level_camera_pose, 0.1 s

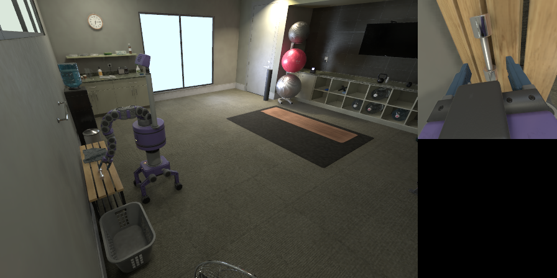R -1127 1277 1743, -46 84 -29, 70 54 46, 72. Base. Camera 1335, 0 47 88, 100 0 0
R218819686454584471570554546072 B500500500

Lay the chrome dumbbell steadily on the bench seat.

R221814688454584471570554547094
